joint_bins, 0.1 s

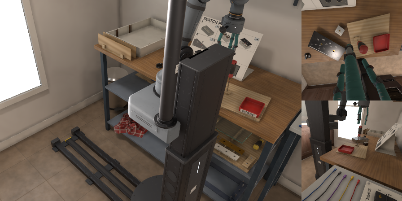R joints 61 46 9 103 -23 81 -81, 49 -432 1098, 1 0 -100, -76 -65 0, 70. Torso joints 790. Base. Camera -543 791 1745, 54 -59 -60, -72 -70 5

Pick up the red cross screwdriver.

135 128 132 124 128 128 121 139 128 128 128 128
